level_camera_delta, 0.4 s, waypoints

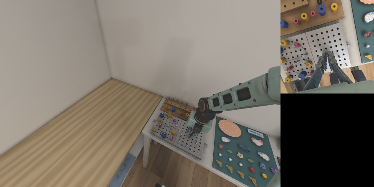R 291 600 315, 5 100 9, 86 0 -51, 6. Base. Camera 646, 0 66 75, 100 0 0

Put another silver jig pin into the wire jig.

R500501500500500500513 B500500500
